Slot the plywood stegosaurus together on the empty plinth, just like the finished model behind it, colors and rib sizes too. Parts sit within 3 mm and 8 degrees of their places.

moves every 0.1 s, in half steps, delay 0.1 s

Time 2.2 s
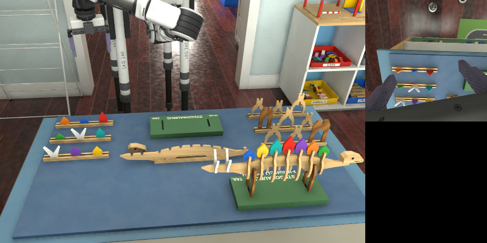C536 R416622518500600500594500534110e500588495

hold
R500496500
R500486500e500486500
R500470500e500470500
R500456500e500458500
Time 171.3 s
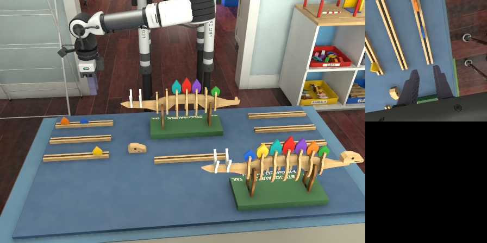C536 R416648488500600500491500600026e505576490

R440586501
R458588500
R478574499
R490554500
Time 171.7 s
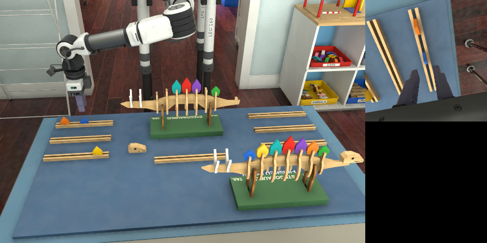C536 R406666488500600500491500600026e494586488

R498528500
hold
hold
hold
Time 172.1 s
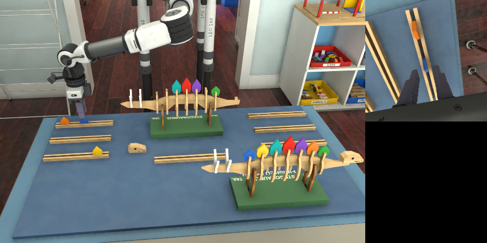C536 R406670488500600500491500600026e493588488

R500514500
R500528498
R500534498
R500528498
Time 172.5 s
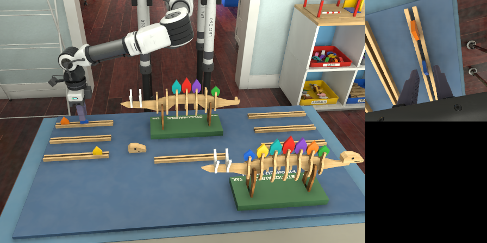C536 R405674488500600500491500600026e493590488

R500518500
R500506500
hold
R500498500500500500474
hold
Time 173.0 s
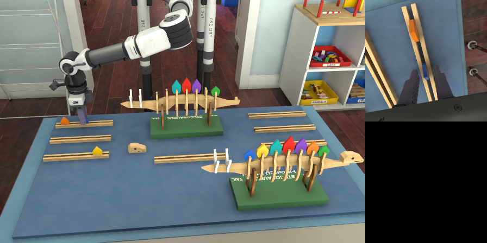C536 R405676488500600500491500600026e492591488

hold
hold
hold
hold
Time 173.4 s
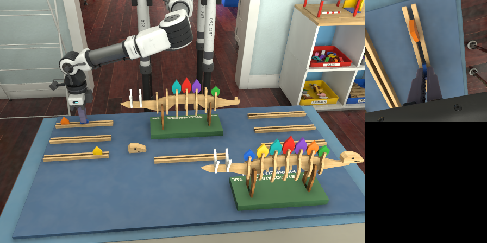C536 R405676488500600500491500600005e492591488

R500496500
R500480500
R502456500
R506430498
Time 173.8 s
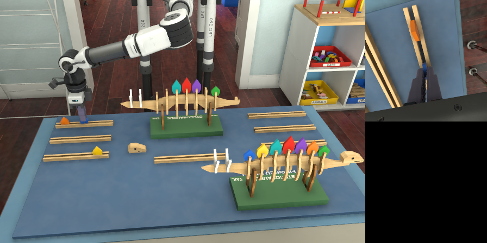C536 R405672488500600500491500600005e493589488

R514410499
R528402497e536450506
R544404496e552452508
R560414495e566454513
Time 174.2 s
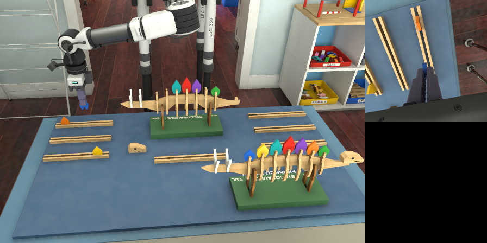C536 R411652488500600500491500600005e501579489

R572422493e575456517
R582436491e583466522
R591446490
R598458492
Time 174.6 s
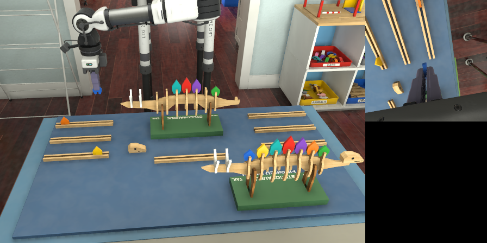C536 R428638486500600500492500600005e519571494

R602464490
R602470490
R604476490
R606482490
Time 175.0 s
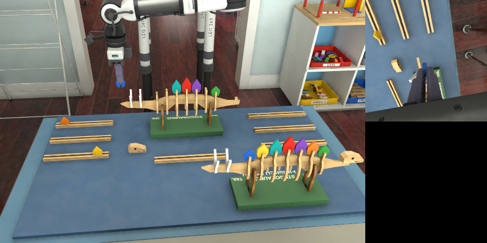C536 R450631484500600500492500600005e539567504

R604488490
R598500492
R586512492
R558524494
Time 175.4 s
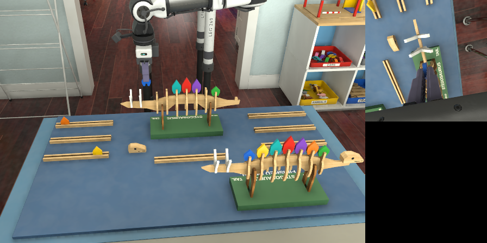C536 R471631482500600500492500600005e555568516

R530528497
R510520498
hold
hold
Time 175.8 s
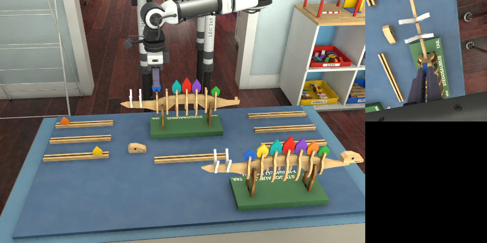C536 R475635482500600500492500600005e558570518

hold
R500508502
R500516502
R500520502
R500520500
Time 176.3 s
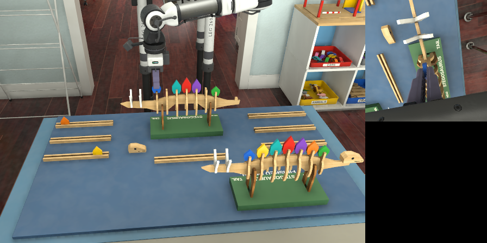C536 R475637482500600500492500600005e558572518

R500518500
R500518500
R500518500
R500516500
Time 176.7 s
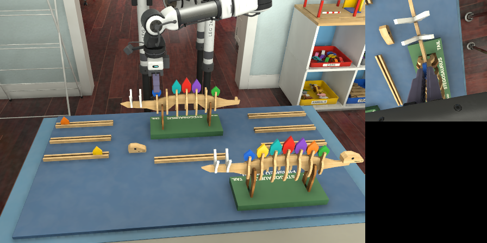C536 R475641482500600500492500600005e558573517

hold
R500508500
hold
hold
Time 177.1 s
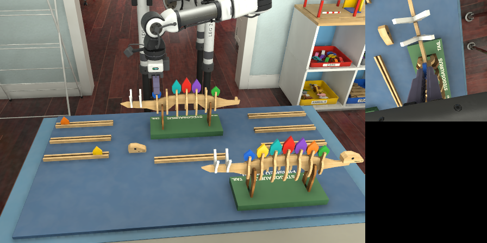C536 R475642482500600500492500600005e558574517

hold
R500502500e504510500
R500502500500500500510e504510500
Re502504500
hold
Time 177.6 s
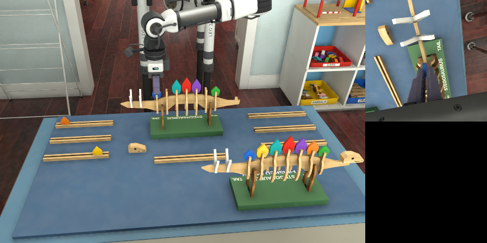C536 R475642482500600500492500600005e558575517

hold
hold
R500500500
R500496500
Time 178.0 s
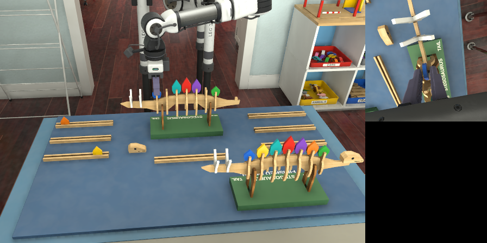C536 R475642482500600500492500600015e558575517

R500480500
R500464498
R494460490
R483468475500500500530
